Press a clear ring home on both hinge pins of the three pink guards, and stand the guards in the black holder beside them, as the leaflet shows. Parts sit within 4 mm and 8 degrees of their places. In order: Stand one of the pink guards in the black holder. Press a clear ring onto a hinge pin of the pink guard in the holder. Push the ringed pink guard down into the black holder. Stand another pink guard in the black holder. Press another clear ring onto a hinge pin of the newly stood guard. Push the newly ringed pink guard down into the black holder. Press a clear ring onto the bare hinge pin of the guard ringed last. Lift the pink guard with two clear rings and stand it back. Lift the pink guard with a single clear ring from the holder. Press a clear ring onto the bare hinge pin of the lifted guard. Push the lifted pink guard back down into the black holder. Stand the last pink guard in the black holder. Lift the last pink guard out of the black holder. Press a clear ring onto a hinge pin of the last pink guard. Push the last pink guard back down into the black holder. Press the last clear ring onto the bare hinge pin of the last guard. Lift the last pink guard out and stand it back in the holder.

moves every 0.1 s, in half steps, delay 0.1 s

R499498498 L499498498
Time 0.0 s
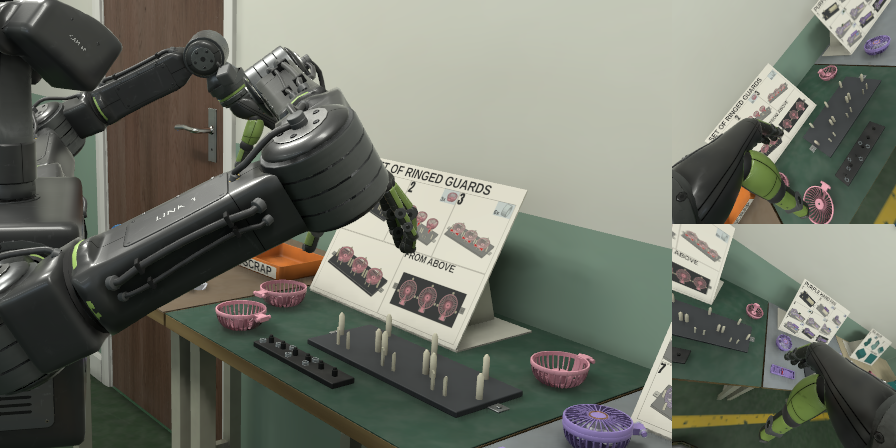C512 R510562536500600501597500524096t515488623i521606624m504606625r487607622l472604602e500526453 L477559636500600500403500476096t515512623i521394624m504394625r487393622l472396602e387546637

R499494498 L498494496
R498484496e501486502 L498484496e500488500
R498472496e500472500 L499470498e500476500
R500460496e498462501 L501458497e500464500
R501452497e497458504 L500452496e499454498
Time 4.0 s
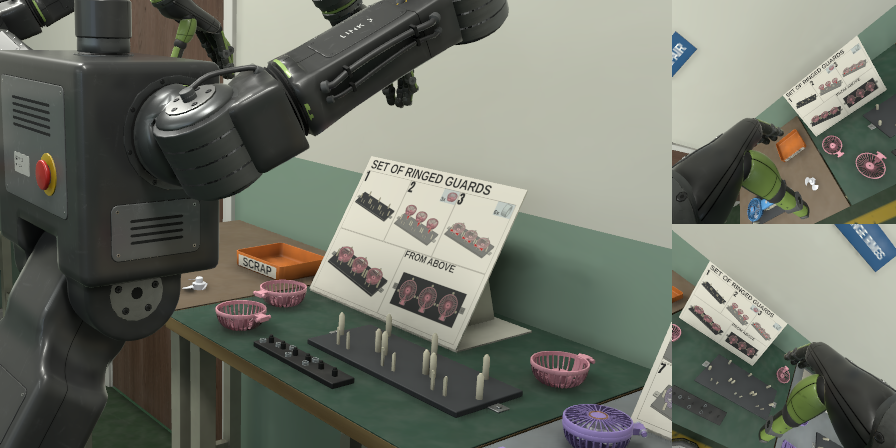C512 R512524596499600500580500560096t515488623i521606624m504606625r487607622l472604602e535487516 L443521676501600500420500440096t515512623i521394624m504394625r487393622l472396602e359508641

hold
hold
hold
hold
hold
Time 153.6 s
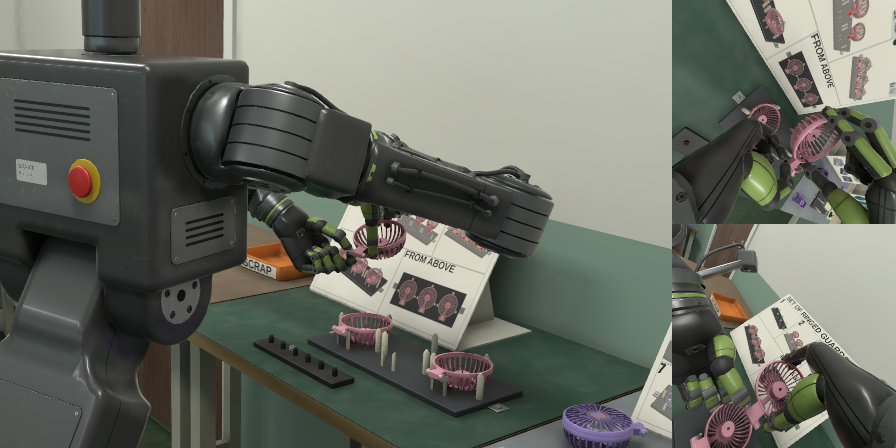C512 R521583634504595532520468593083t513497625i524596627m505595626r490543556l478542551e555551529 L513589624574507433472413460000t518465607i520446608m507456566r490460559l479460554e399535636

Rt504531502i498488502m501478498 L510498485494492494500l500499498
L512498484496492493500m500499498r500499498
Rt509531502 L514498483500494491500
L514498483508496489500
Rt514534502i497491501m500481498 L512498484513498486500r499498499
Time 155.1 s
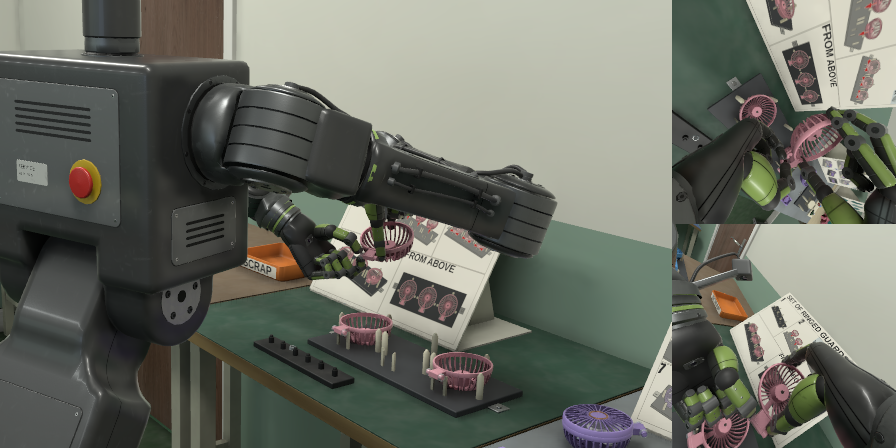C512 R523583633505595531518469593083t508496624i521594628m505593627r490543556l478542551e555551528 L517589621580500440475409467000t518466606i519446607m507455563r490457556l478459551e401538635

L506494485503502496500
L509496486
Rt522536501m500481498
hold
L505496488
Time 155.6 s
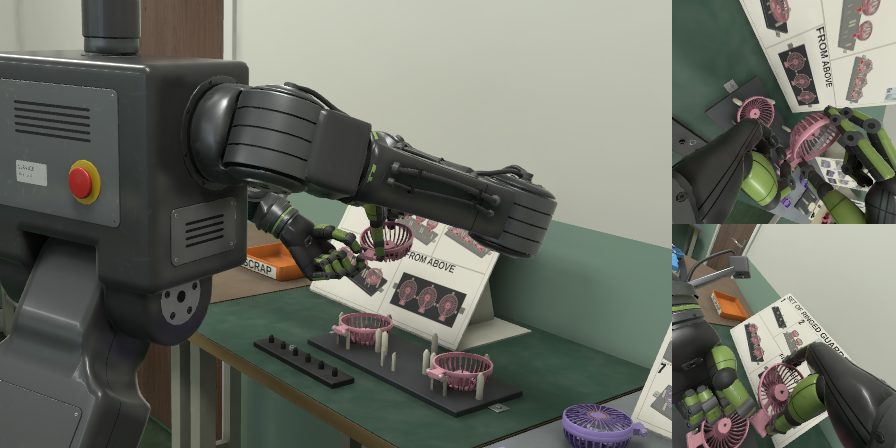C512 R523583633505595531518468593083t509496625i520593628m504593627r490543556l478542551e556551528 L517589621580499440472411463000t518466606i519446607m507455563r490457556l478459551e400540635

L500496491
L496496493
Rt520536501m500481498 L494496497t500490496
L490498499
L491498500t500490495
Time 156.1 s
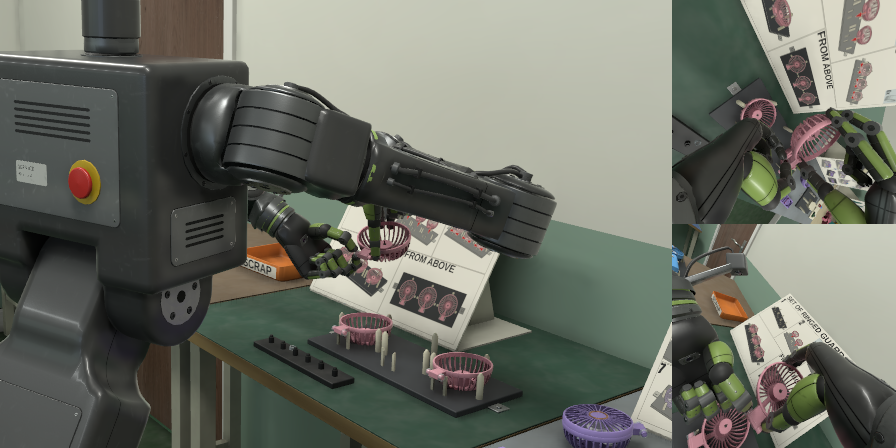C512 R522583633505595531518468593082t516496625i520594627m504593627r490543556l478542551e555551528 L515589623580499439471411463000t518466606i519446608m507455563r490457556l478459551e398540635

Rt513534500 L491498500
Rt509533501 L491498500
Rt505532501i500490502 L493498499
Rt501532501 L495500498
Rt499531501i501488502 L495500498
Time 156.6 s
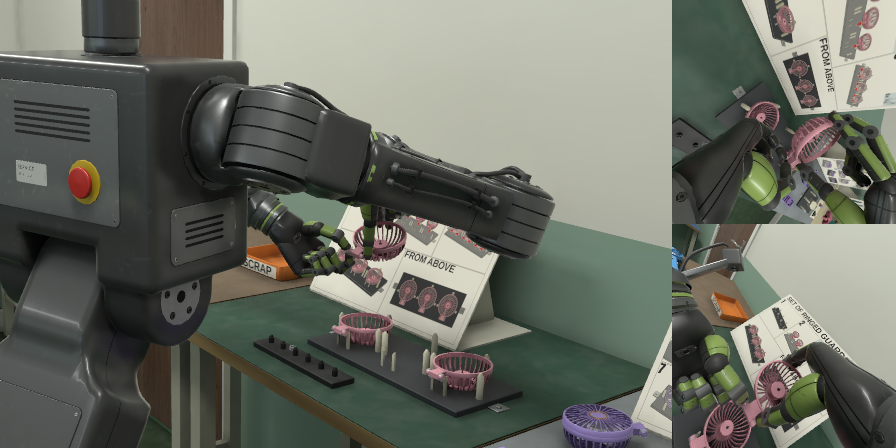C512 R522583633505595532518468593082t525498626i520597627m503593627r490543556l478542551e555552529 L512589625579499439471411464000t518466607i519446608m507455563r490457556l478459551e395541635

Rt497531501
Rt495532501i501488502m502481498 L496500497
Rt494532501
Rt493532501i501489502
hold
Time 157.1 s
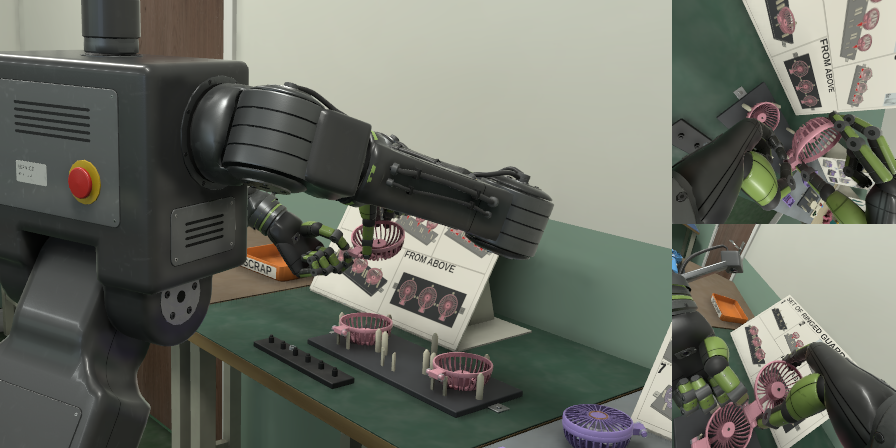C512 R521583634504595532519468593082t523498626i521596627m504594627r490543556l478542551e555552529 L512589625579499439471411464000t518466607i519446608m507455563r490457556l478459551e395541635

Rt492532501
R508504489496502502500 L485498506t500495497i501505497
R519516472491504505500t491532501i500489502m501480498 L468500520503500501500t500500499i500501500
R529528453486508508500 L457498530509506500500t500505500i499493500m500500501r500501501l500500501
R529536441482508510500 L463496524518514499500t500509501i498485501m500502504r500502504
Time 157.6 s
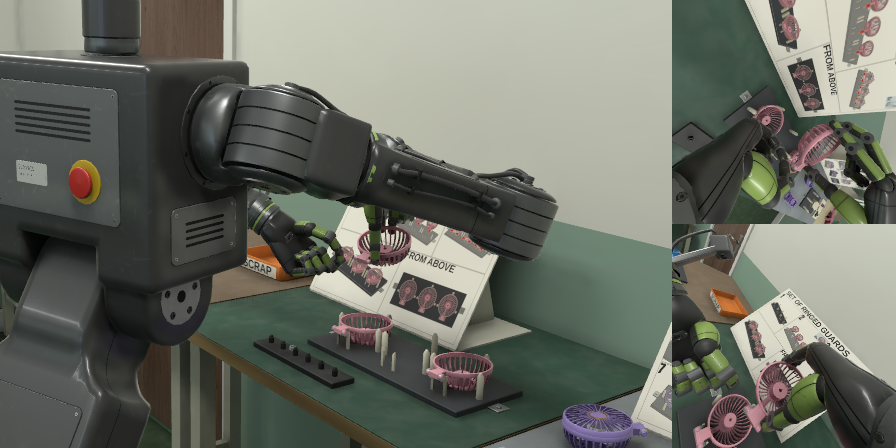C512 R523586630502596528522472593083t514497625i522596627m505594627r490544556l478542551e556552527 L507590628579500438471412463000t518464605i519449607m507455563r490457556l478459551e392542635

R535542434481510510500 L476498515530524500500t499507501m500503505r500501503l501502505e496490502
R540546431480510513500t501533501e518494449 L494498501543534500500i499493500m500502508r500501507l500501504
R538548436480512513500 L507496492550540500500m500500506r500501505
R531544447479512511500t503533501i500491501 L510496485553542501500m500499505r500500504l500500502
R519544463481510510500 L510498485555544500500r500500502
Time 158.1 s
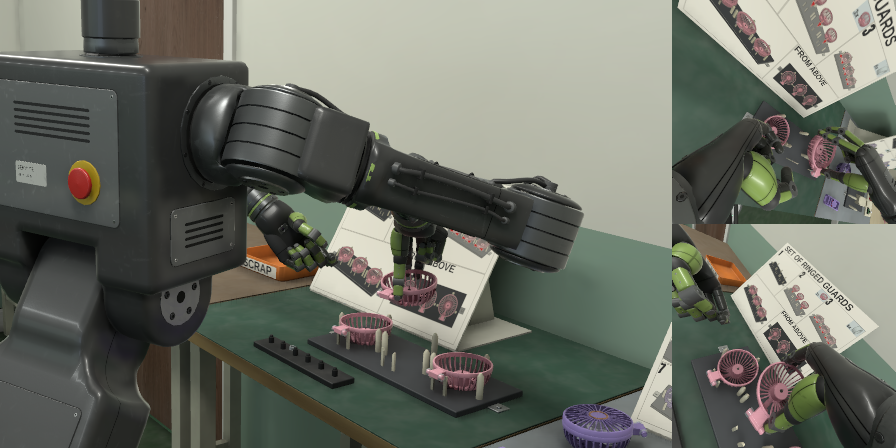C512 R533598613493599511534492594083t512497625i523595627m505594627r490544556l478542551e560552514 L504590629559525423458429444011t517472607i517435608m507457572r490459563l478460556e391539635

R508542482482508510500 L509498484554544498500m500499502r500500502l500500502
R503532494486506508500 L507498483552542499500l500500502
R499512498 L506498481552542499500
Rt503534501i498491501 L507498480554542498500r500500501
L506498478555542500500t500499500l501501501e536462499
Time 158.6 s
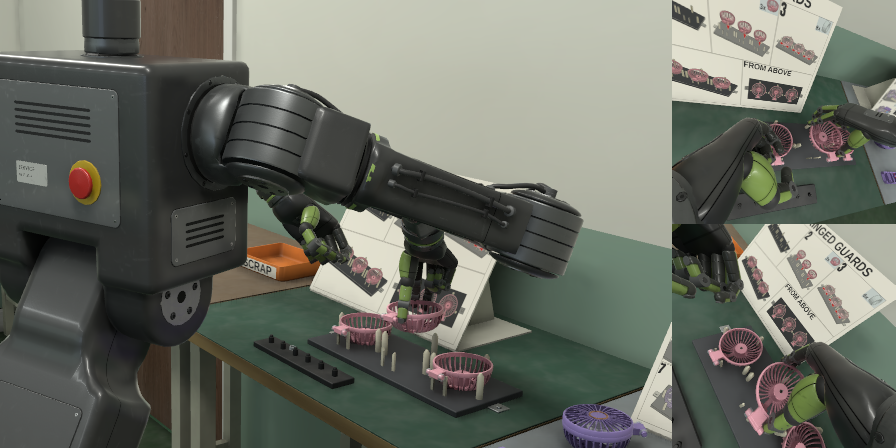C512 R535606609487599500539505592084t513496625i524595627m505594627r490544556l478542551e560553513 L505592625528563428432459438012t517472607i517435608m507456574r490459565l478460559e400533636

L508496477555542500500e538460498
L508498477552542499500e534460495
L506502477552542499500
L506500477552544499500
L503502476550542500500
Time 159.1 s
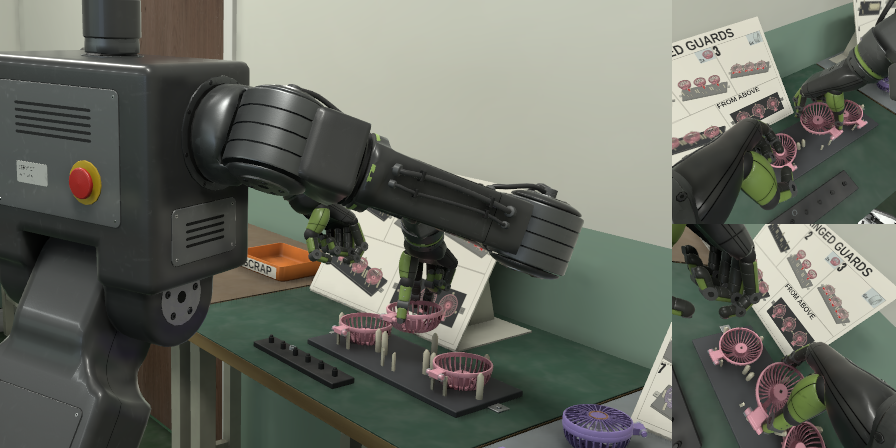C512 R535606609487599500539505592084t514496625i523596627m505593627r490544556l478542551e560553513 L506594621506592462411488457011t517471607i517435608m507456574r490459566l479461560e408522635

L501502477547538499500
L501502481540532499500
L500502484531526499500
L499502489521516500500e515486494
L499498494509506500500
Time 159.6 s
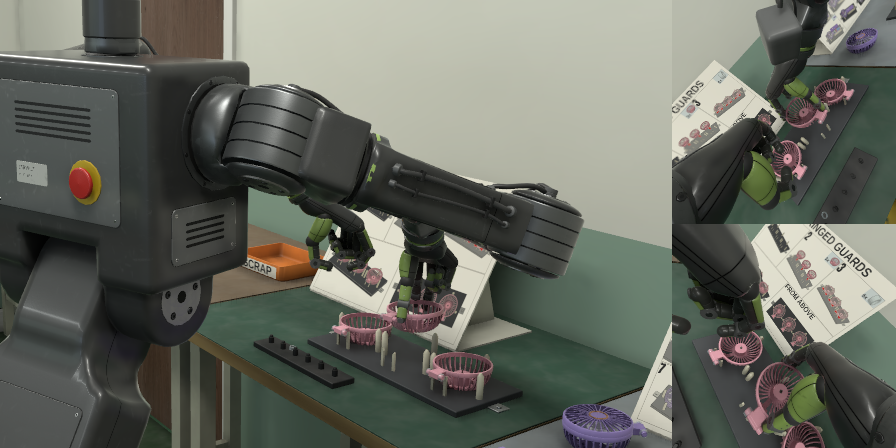C512 R535606609487599500539505592084t514496625i523596627m505593627r490544556l478542551e560553513 L507595617500600498401499483011t517471607i517435608m507456574r490459566l479461560e415516633

hold
L497498499500500500500
Rt503534501
hold
hold
L496500500
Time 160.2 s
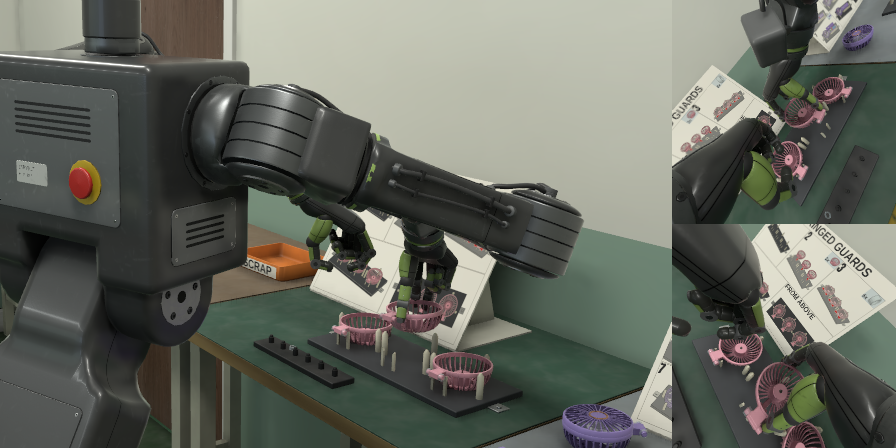C512 R535606609487599500539505592084t515496625i523596627m505593627r490544556l478542551e560553513 L507595617499600500401499485011t517471607i517435608m507456574r490459566l479461560e416515633

hold
hold
hold
R496516502505506502500
R495536503509510504500t500534501m501481497
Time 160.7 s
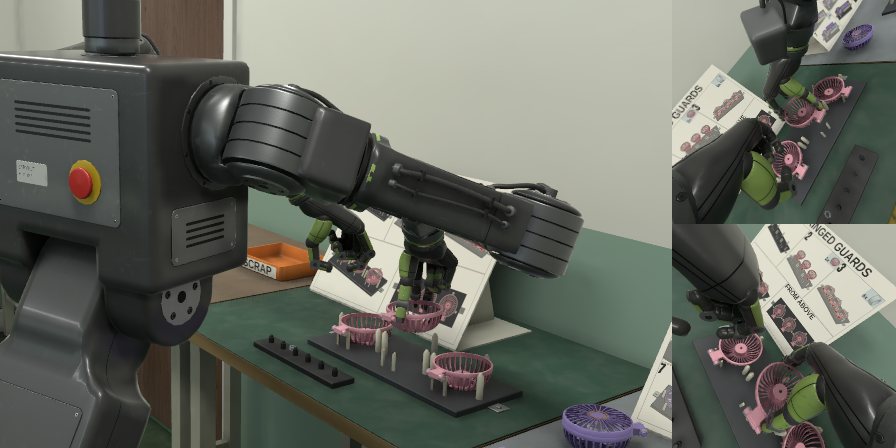C512 R535606609487599501539504592084t516496625i523596627m505593627r490544556l478542551e560553513 L507595618499600500401499485011t517471607i517435608m507456574r490459566l479461560e416515633

R494546501
R498542501
R497524499
R497506499
hold
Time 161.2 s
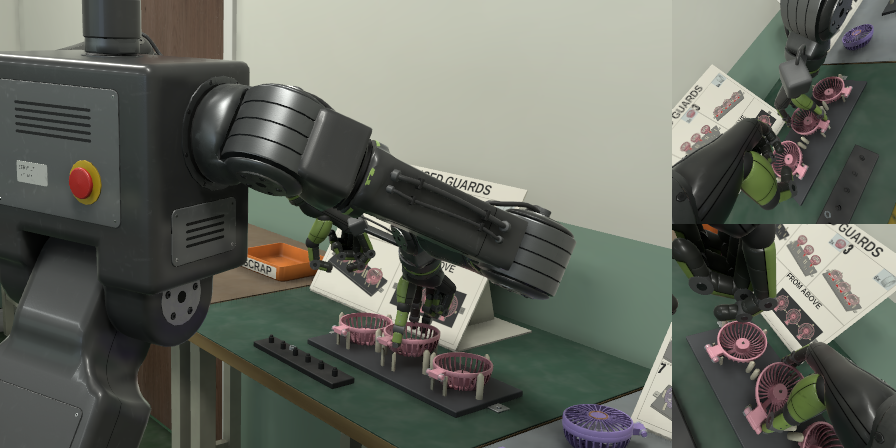C512 R534616610485599504543502590084t515496625i523596627m505593627r490544556l478542551e558559512 L507595618499600500401499485011t517471607i517435608m507456574r490459566l479461560e416515633

hold
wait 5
R497500499501502502500t499535501
R497504499
R498508496
R496510497
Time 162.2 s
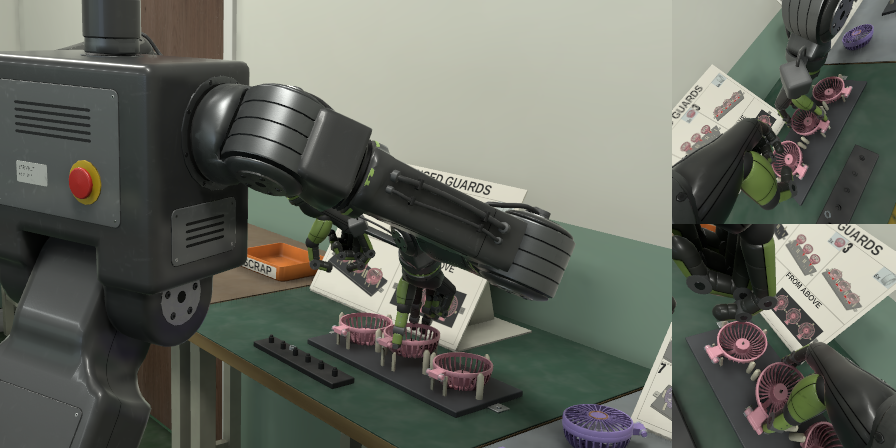C512 R534617610485599505544502590084t514496625i523596627m505593627r490544556l478542551e557559512 L507595618499600500401499485011t517471607i517435608m507456574r490459566l479461560e416515633

R497510499
R497508499
R497508499
R497510499e500498504
R497510499t502534501
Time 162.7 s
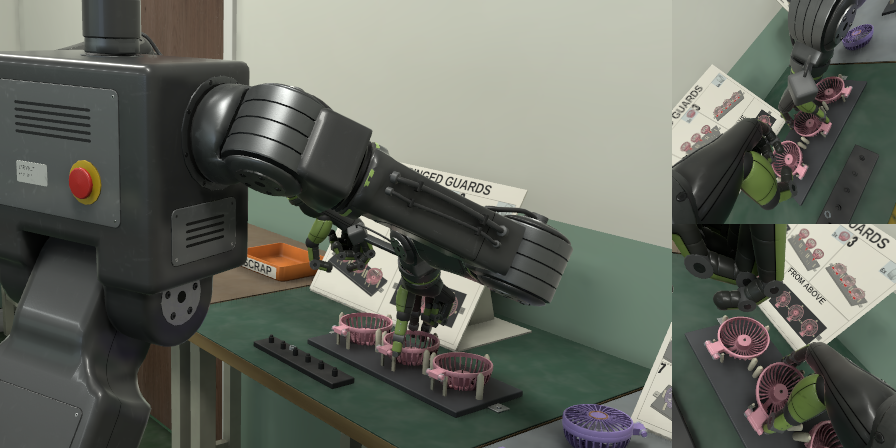C512 R534620610485599505543502590084t513496625i523595627m505593627r490544556l478542551e557561512 L507595617499600500401499485011t517471607i517435608m507456574r490459566l479461560e416515633

R499498498e497506499
R497496499t504535502
hold
hold
hold
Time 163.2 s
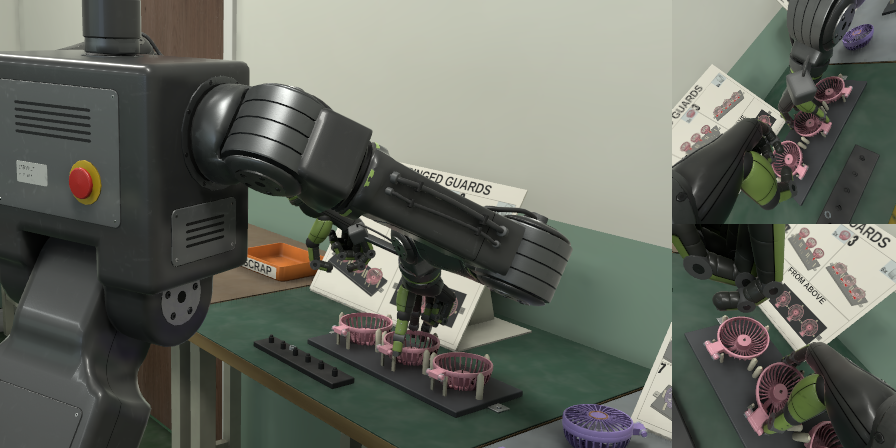C512 R534620610484599504543503590084t513495625i523595627m505593627r490544556l478542551e557561512 L507595618499600500401499485011t517471607i517435608m507456574r490459566l479461560e416515633

hold
Rt502519502i499495501m500490499
Rt500502500i500499500m500499500
R498498501500498500500t500498499i500502499m500502500
R498498501500496500500t500497499m500504500
R501496502502490499500t500498500m500505500
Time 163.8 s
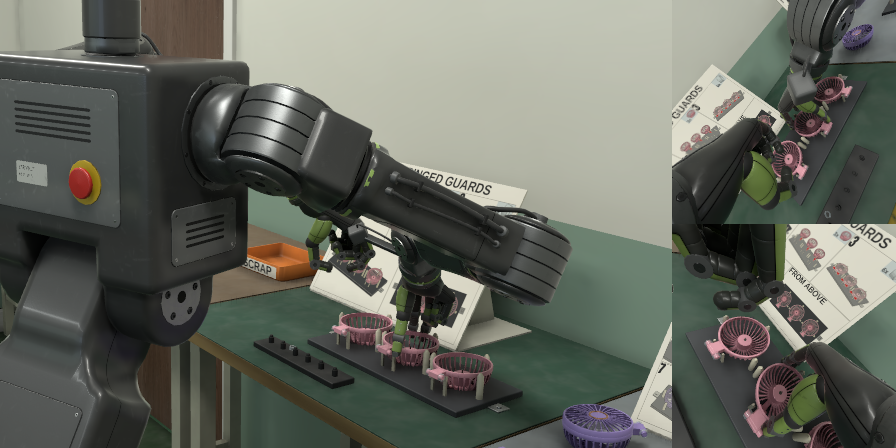C512 R534620610484599504542503591087t513492624i523594628m505594627r490544556l478542551e557561512 L507595618499600500401499485011t517471607i517435608m507456574r490459566l479461560e416515633

R501496502502486499500
R499496503500484500500i500504499
R498494501500486500500i500505499
R499490498500490500500
R499482498500494500500t500501500
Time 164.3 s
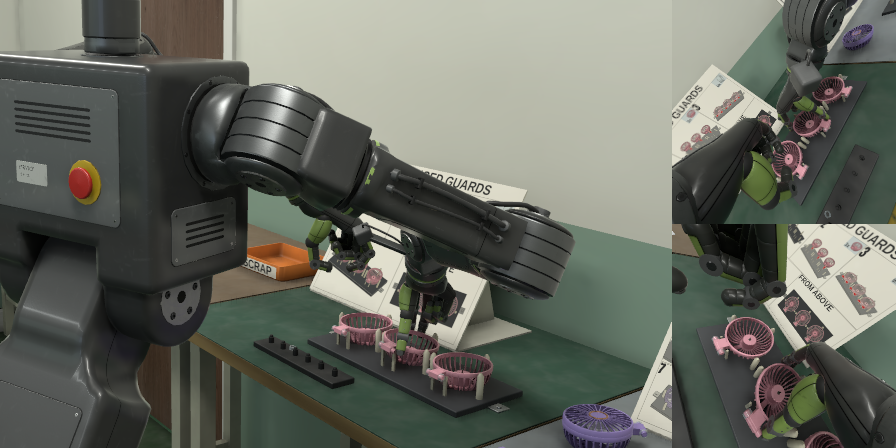C512 R534619610484599503531502595092t513490624i523596627m505598627r490544556l478542551e557559512 L507595618499600500401499485011t517471607i517435608m507456574r490459566l479461560e416515633

R497470499i500501500
R497460499t501499500i501503499m501507499r500498504l501498503
R497452499t502497500i501505499l500499503
R497448499i501506498r500498507l500499504
R497456499i500505499m500503499r500499504l500499502
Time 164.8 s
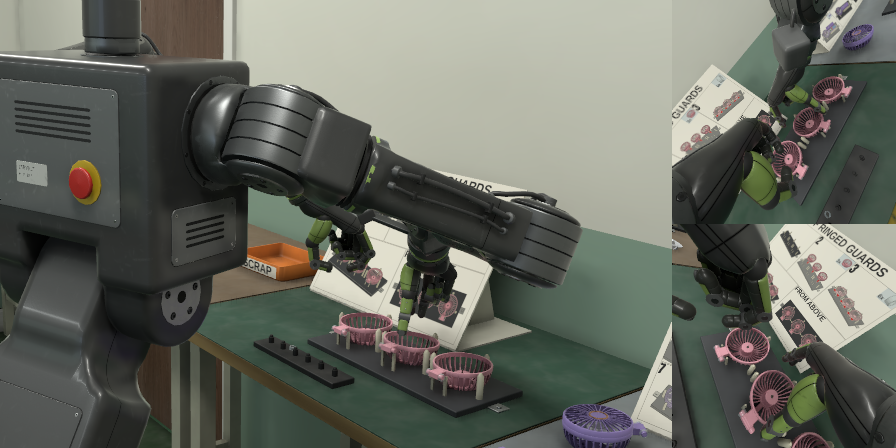C512 R534610610484599503530502595096t514489623i523602626m506604626r490542559l478541554e559555512 L507595617499600500401499485011t517471607i517435608m507456574r490459566l479461560e416515633

R497466499t500499500l501498504
R499480498t500499500r500500502
Rr500500502l501499504
Rr500500502l500500502
R497498499r500500502
hold
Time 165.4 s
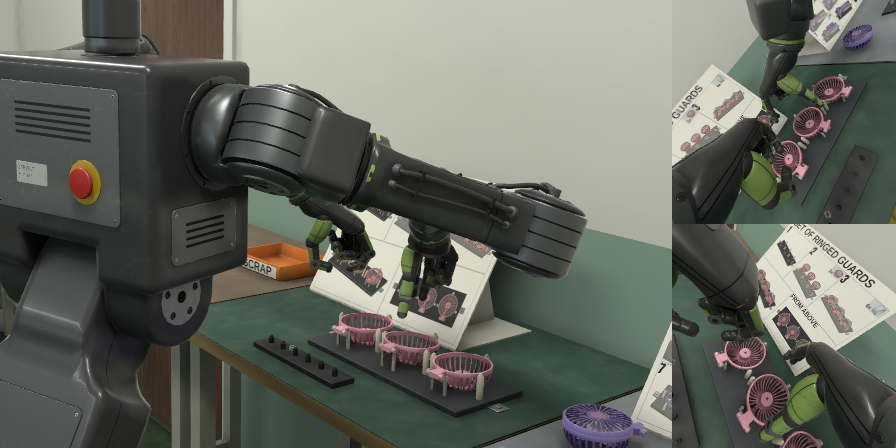C512 R534604610484599503530502596096t515488623i523605624m506606625r490541565l479539559e560553512 L507595618499600500401499485011t517471607i517435608m507456574r490459566l479461560e416515633

Ri499501500m500493500
Ri496501500m499470495
Ri494500500m499446475
Ri493499500m500448459
Rm501468456
hold
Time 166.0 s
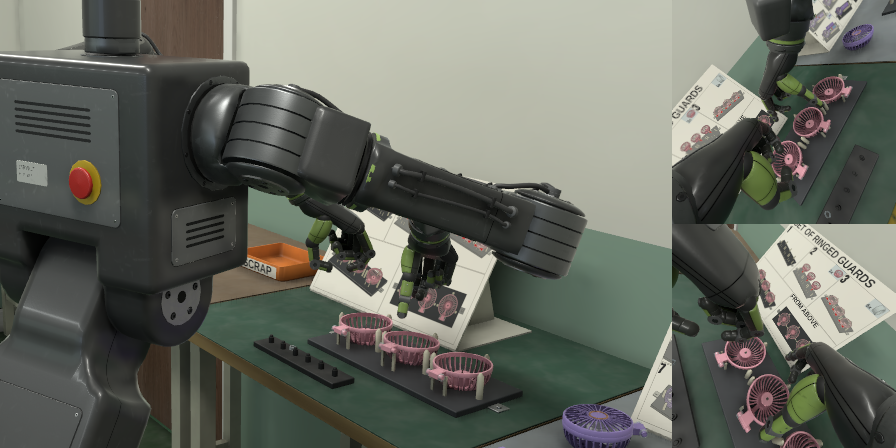C512 R534604610484599503530502596082t515488623i519606624m505563612r490541566l479539559e560553512 L507595617499600500401499485011t517471607i517435608m507456574r490459566l479461560e416515633

hold
Rm500500496
R493498499t500505501i500495501 L494498501
R472502504t500511501i500489501 L478492505
R447506508501502497500t500513501i500487501e490508528 L457486509
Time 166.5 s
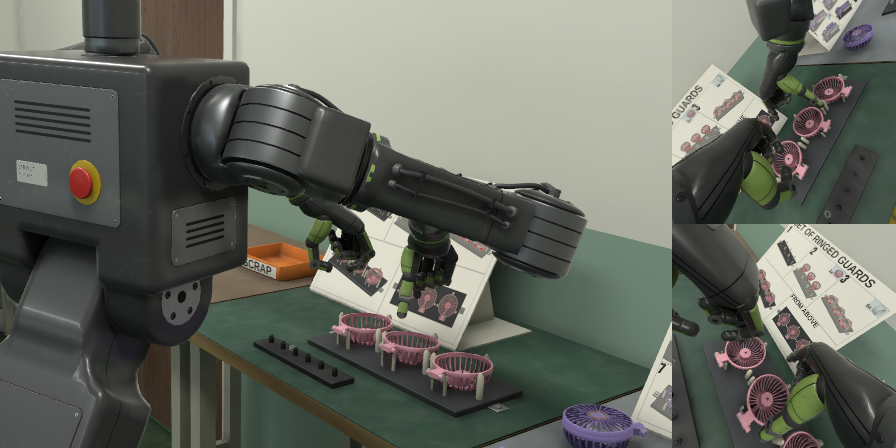C512 R534604610484599503530502596070t515489623i515604624m506544575r490541566l479539559e560553512 L507595618499600500401499485011t517471607i517435608m507456574r490459566l479461560e415515633

R425508513500502496500t500512498i500487494 L434480517
R413508515500502496500t500510493i500487487 L419476523
R404510516498502496500t500512485i501487483 L414474526
R403512514498502496500t501511485i501489488 L413474524e412476497
R404512516500502496500t501512489i501490495 L413474524e411476491
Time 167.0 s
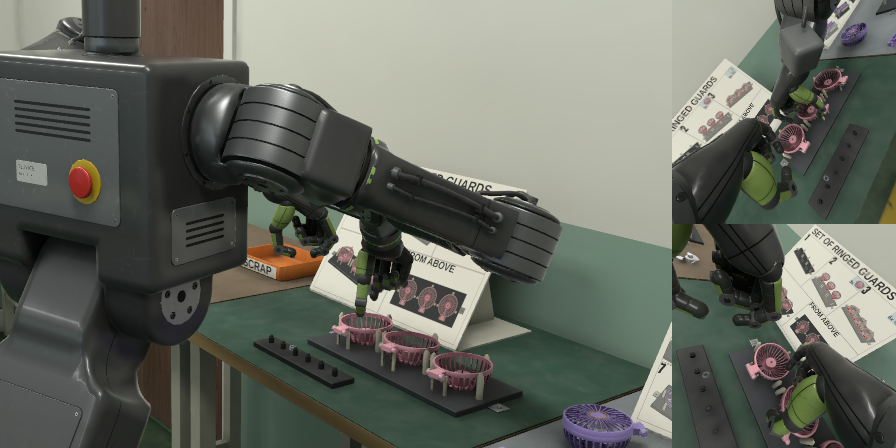C512 R518607613486599503531502595041t515507621i515583616m506544574r490541566l479539559e555558523 L492591622500600500401500485011t517471607i517435608m507456574r490459566l479461560e397511635

R406512515500502496500t501512495i501490499 L415474523e403498489
R415514514499504494500t501508498i501495500 L421476522e404510486
R429520511497504490500t501509499i501495500 L429478520
R454526507497506486500t500498499i501498499 L444482514
R476528502499508485500t500503498i501492497m500500498r500500498l500500498 L462488509
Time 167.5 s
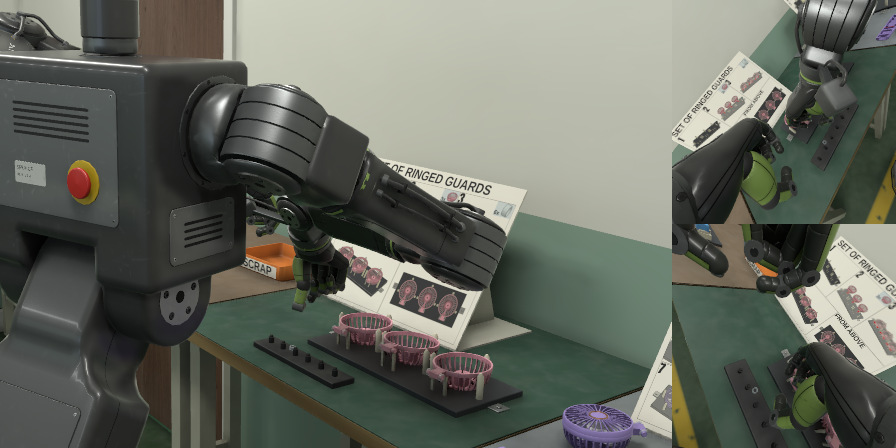C512 R493611618491600501534502594018t517524607i517569608m506544574r490541566l479539559e542565539 L470585630500600500401500485011t517471607i517435608m507456574r490459566l479461560e372510631

R492518498500506491500t500500499i500498500m501500500r500499500l501500500 L481494503
Rt500502501l500500501
Rt500502501i499501501m500500501 L503498496500500500500
Rt501506499i501494498m500500499r500500499l500500499
Rt501502500i500501500m500500501r500500501l501500500
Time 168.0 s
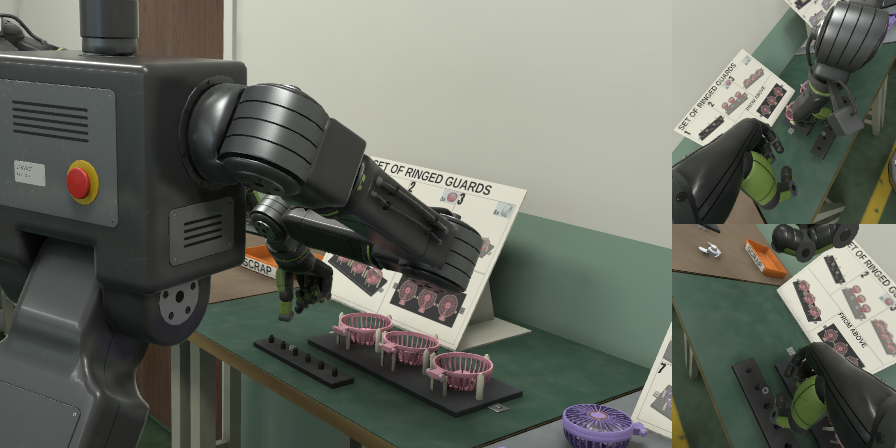C512 R489616618500600500538500593013t517527607i518565608m507544574r490540565l479539560e537567542 L462583632500600500401500485011t517471607i517435608m507456574r490459566l479461560e366511629

Ri500501500m500500501
R501498497i499503501l500500501
R503500496 L503496496
hold
hold
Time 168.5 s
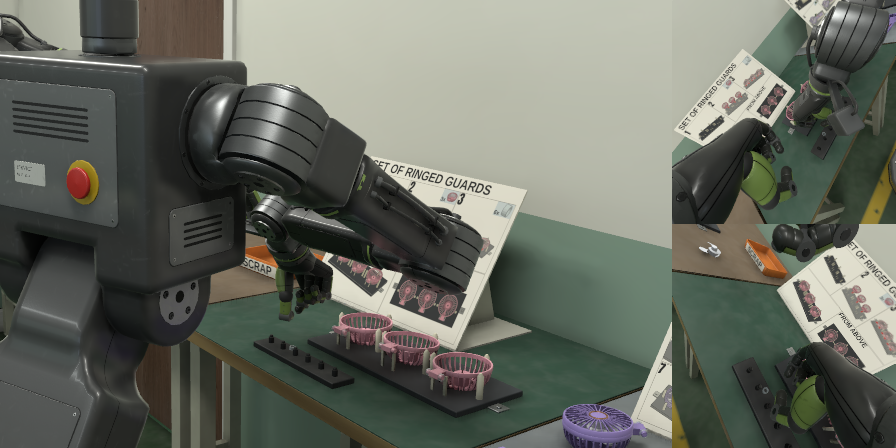C512 R488616618500600500538500593010t518529607i518565607m506544575r490540566l479539560e537568542 L462583632500600500401500485011t517471607i517435608m507456574r490459566l479461560e366511629

hold
R503522501499492498500e504498498
R506546503499482498500
R508554502500480500500
R507554501500482500500
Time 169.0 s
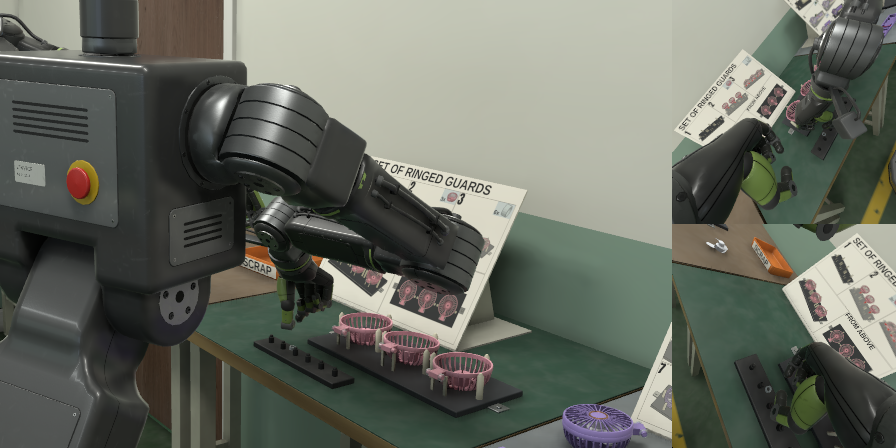C512 R489621619500600500532500595010t518529607i517565608m506544575r490540566l479539560e538568542 L462583632500600500401500485011t517471607i517435608m507456574r490459566l479461560e366511629

R505546502502488499500
R502534499 L500498496
R504530495
R509518495500500500500t496498502
R509508495500500500500
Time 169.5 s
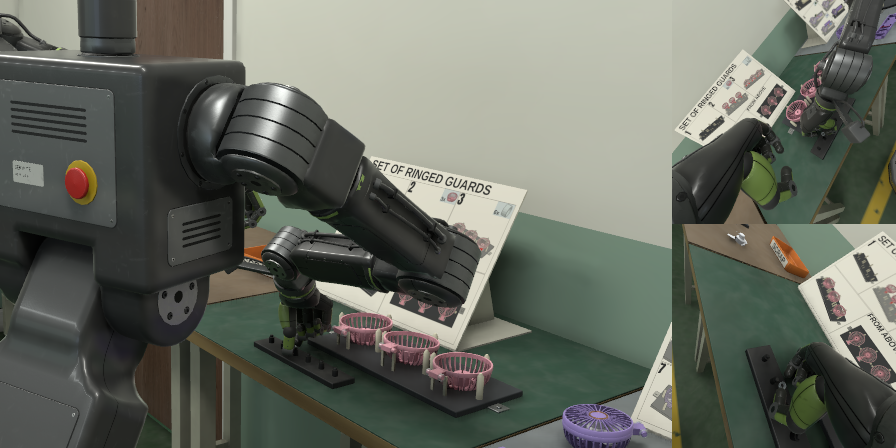C512 R489631620501600500523500597009t520530605i517565608m506544575r490540566l479539560e537571540 L462583632500600500401500485011t517471607i517435608m507456574r490459566l479461560e366511629

Rt496498502
R510510497t495498503
R512512496t495498503
R501498497500500500500t495498503
R502500495t495498503
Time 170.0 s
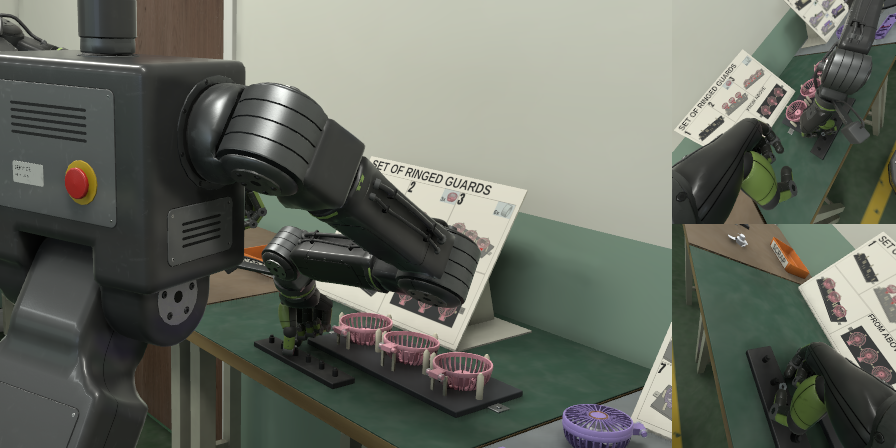C512 R489631620500600500522500597010t519529605i517565608m506544575r490540566l479539560e537571540 L462583631500600500401500485011t517471607i517435608m507456574r490459566l479461560e367511630

hold
Rt496498502
hold
hold
R507502492t497497502
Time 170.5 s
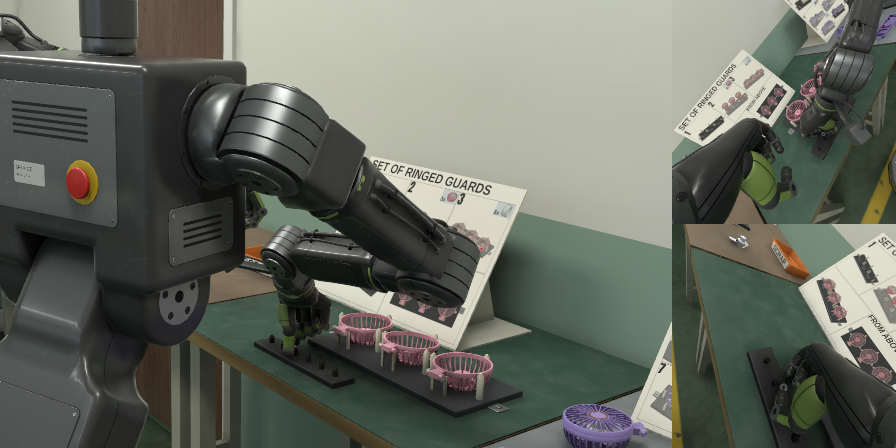C512 R488630620500600500522500597010t517529607i517565608m506544575r490540566l479539560e537571540 L462583632500600500401500485011t517471607i517435608m507456574r490459566l479461560e366511630

R507500492
hold
Rt497496501
hold
Rt497496501
Rt497496501
R506498494
R506490494
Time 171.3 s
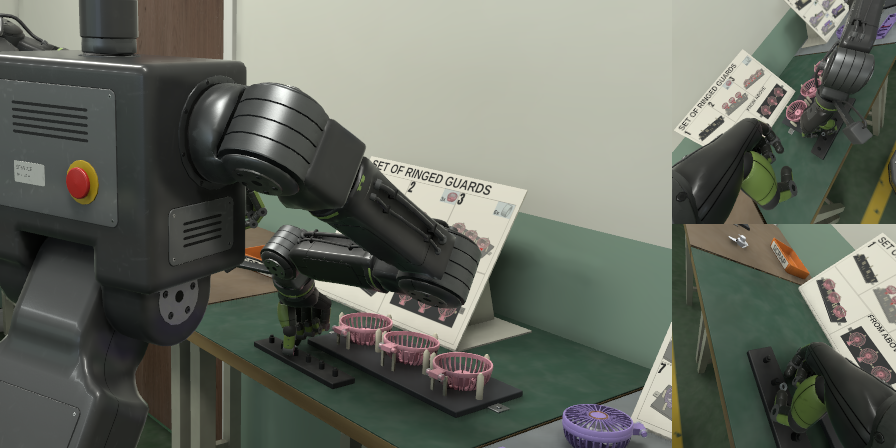C512 R488630620500600500522500597010t517529607i517565608m506544575r490540566l479539560e537571540 L462583632500600500401500485011t517471607i517435608m507456574r490459566l479461560e366511629

R506478494
R506464494
R507456496t497499500
R507448501t500501499
R510450501t502502499
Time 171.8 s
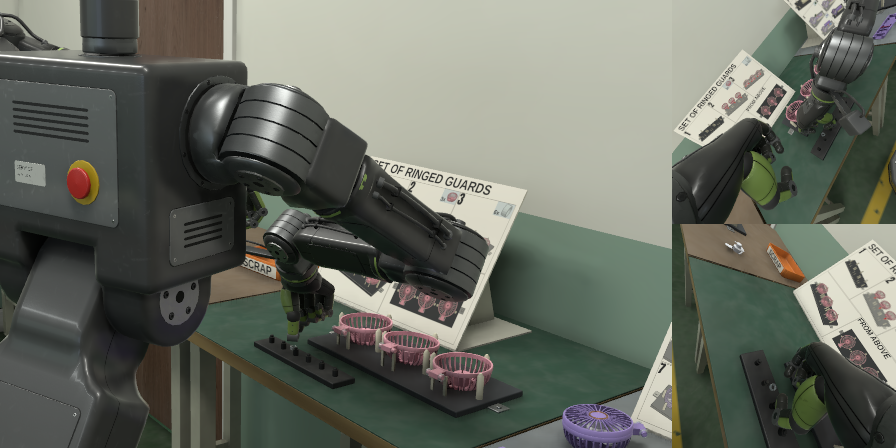C512 R490623619500600500523500597014t514526608i517565608m506544575r490540566l479539560e539569540 L463583631500600500401500485011t517471607i517435608m507456574r490459566l479461560e366511629

R510476501t503503499
R508504498
R505510497
hold
hold
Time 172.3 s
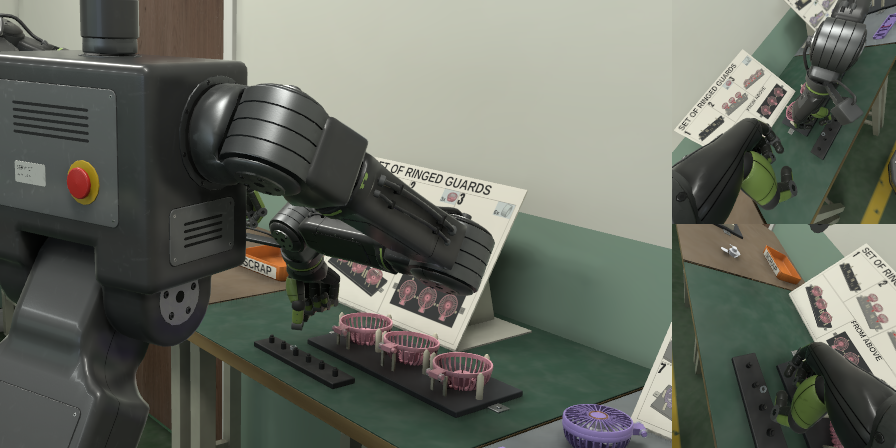C512 R492620620500600500522500597011t517529607i517565608m506544575r490540566l479539560e540567539 L463583632500600500401500485011t517471607i517435608m507456574r490459566l479461560e366511629

hold
R497494499502486499500e510486501
R496490500500468500500
R498486501500454500500
R498486501500446500500
R496484502500442500500
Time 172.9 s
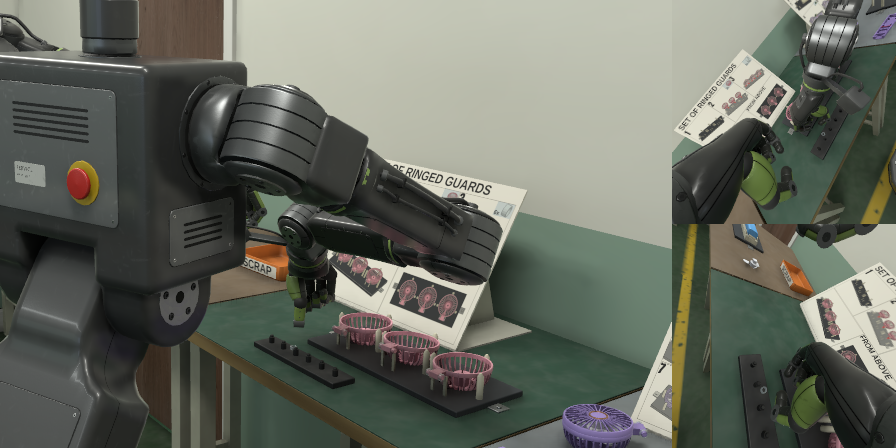C512 R491618620501600500502500600011t517529607i517565608m506544575r490540566l479539560e544563539 L462583632500600500401500485011t517471607i517435608m507456574r490459566l479461560e366511629

R494486501501440502500
R494492501499444503500
R498500501498450501500e505468513
R498512501500460500500
R499520498503470501500
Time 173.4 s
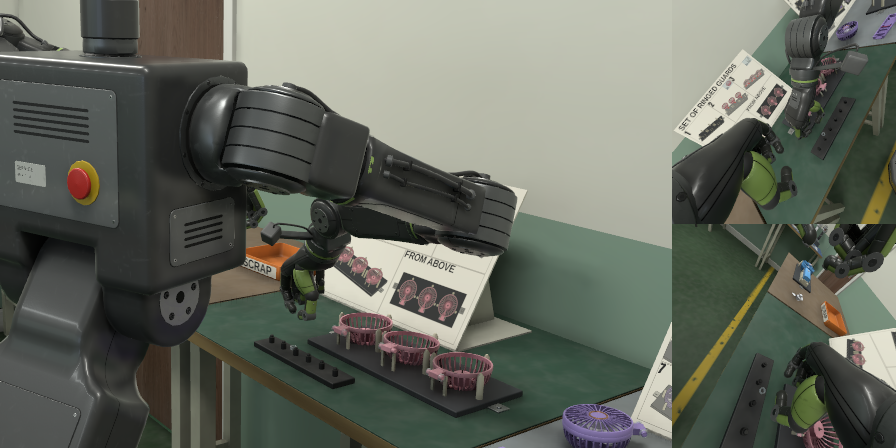C512 R490617621501600500452501588011t517529607i517565608m506544575r490540566l479539560e547554540 L463583632500600500401500485011t517471607i517435608m507456574r490459566l479461560e366511629

R498516496501484502500
hold
hold
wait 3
R503498496
hold
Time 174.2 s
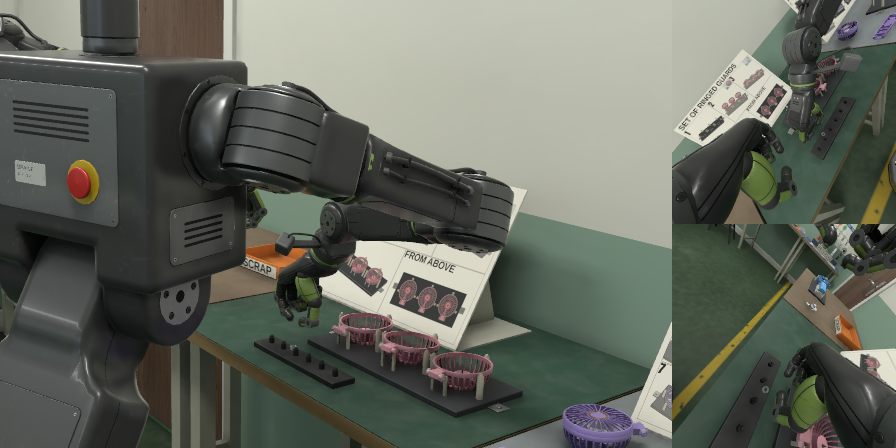C512 R489620621500600500440500580011t517529607i517565608m506544575r490540566l479539560e547554541 L462583632500600500401500485011t517471607i517435608m507456574r490459566l479461560e366511629

hold
hold
R495526496500498500500
R493552495
R495556496
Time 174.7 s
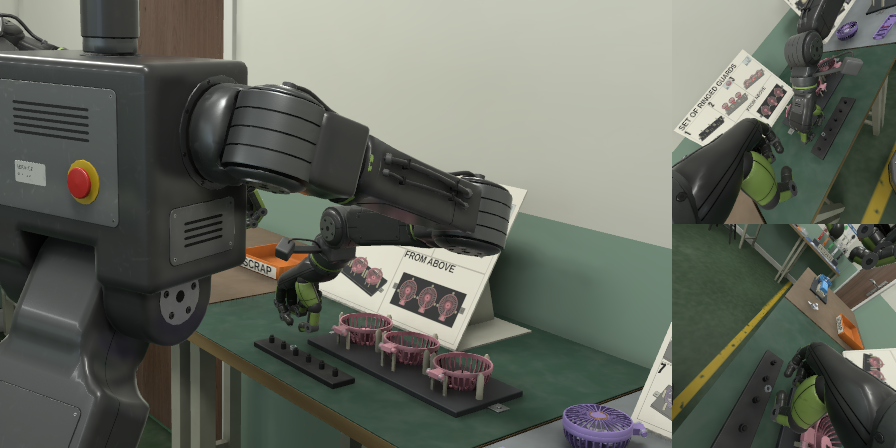C512 R489624621500600500440500580011t517529607i517565608m506544575r490540566l479539560e546555541 L462583632500600500401500485011t517471607i517435608m507456574r490459566l479461560e366511629

R499542498e488516504
R501522497
hold
R502506495i500501501
Rt500499500
Rt500502499i500498500m500500499r500501499l500500499
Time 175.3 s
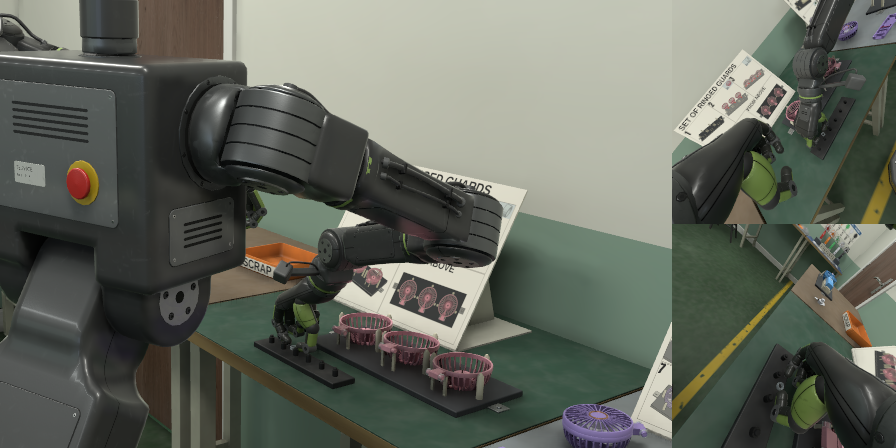C512 R488630621500600501440499580011t517529606i518565607m506544575r490540566l479539560e544559542 L462583632500600500401500485011t517471607i517435608m507456574r490459566l479461560e366511629

R503510496t500505499i500496499m500500497r500500497l501500497
R503516496497500499500t500504499
R501498497500500500500m500500497r500500497
R503496494499500498500i500498501m500500497r500500497l501500497
Rm500500497r500500497
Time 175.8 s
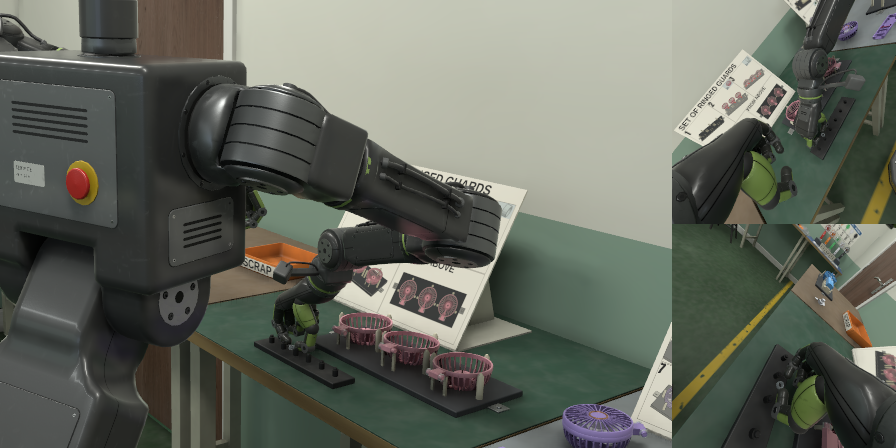C512 R488630621500600501440499580006t517532605i518562606m506544571r490540563l479539557e544559542 L462583632500600500401500485011t517471607i517435608m507456574r490459566l479461560e366511629

Rm500500497r500500497
R501498497500500500500m500500497r500501497l500501498
Rm500500497
R503498496t500496502i499504502m500500506r499500506l499501504
Ri499505502l500499506
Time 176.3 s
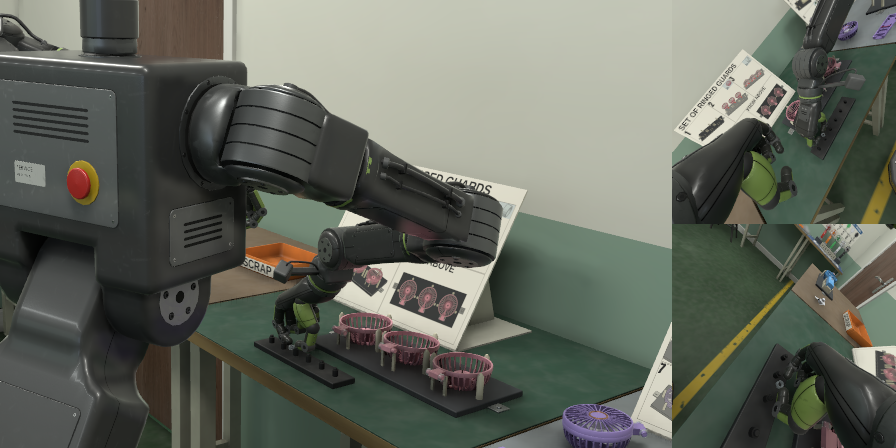C512 R489630621500600500440500580005t517532605i518561606m507544566r491541559l479540553e544559542 L462583632500600500401500485011t517471607i517435608m507456574r490459566l479461560e366511629

R503496496i499505501
Ri499505501r500500502l500500502
Ri499504501m500500501l500500501
hold
hold
R499488498i500501501
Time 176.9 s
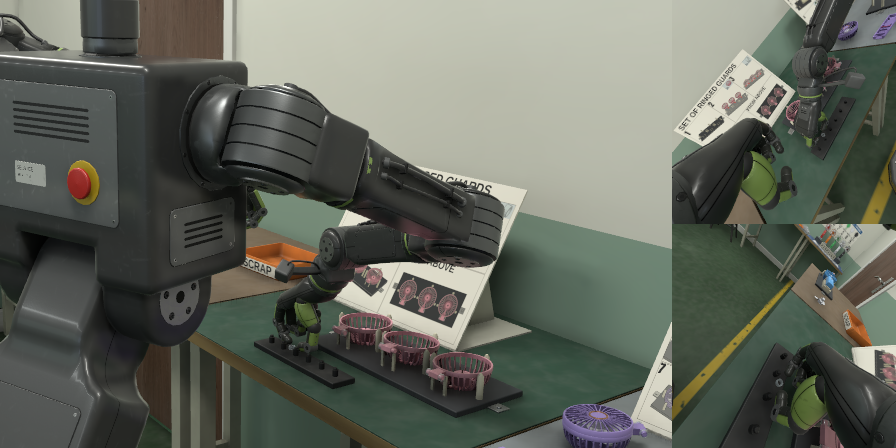C512 R489630621500600500440500580011t517529607i517567607m507543574r490540566l478539560e544559542 L463583632500600500401500485011t517471607i517435608m507456574r490459566l479461560e366511629

R499476498
R499464498i500498500
R499456498
R499448498
R500448500
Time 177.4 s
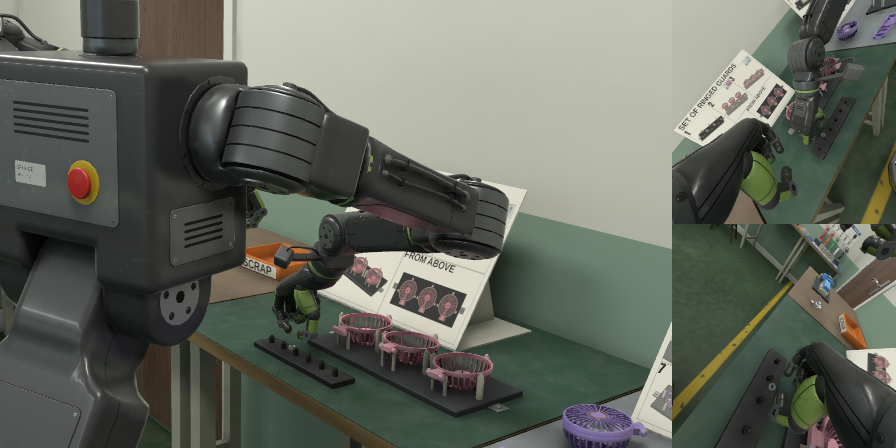C512 R489624621500600500440500580012t517528607i517567608m507543574r490540566l478539560e546556542 L463583632500600500401500485011t517471607i517435608m507456574r490459566l479461560e366511629

R500472500
R499500498
R501510497498500501500
hold
R501498497
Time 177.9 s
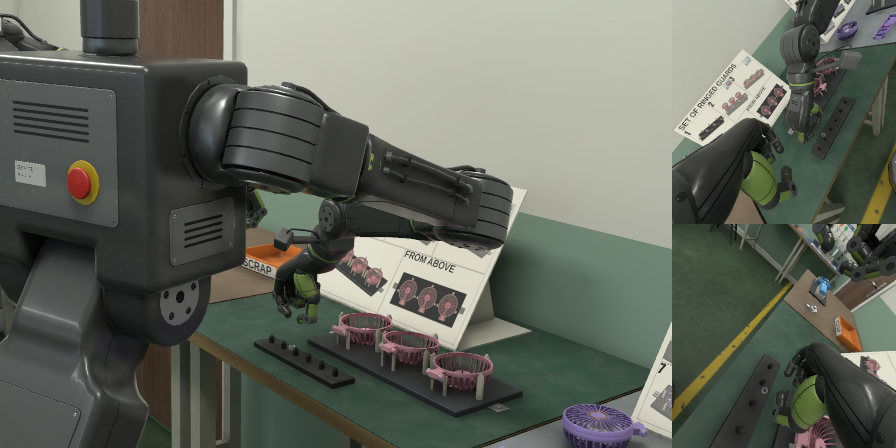C512 R489618622500600499440500580011t517528607i517566608m507543574r490540566l478539560e547553542 L462583632500600500401500485011t517471607i517435608m507456574r490459566l479461560e366511629

hold
hold
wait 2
R502498499
hold
hold
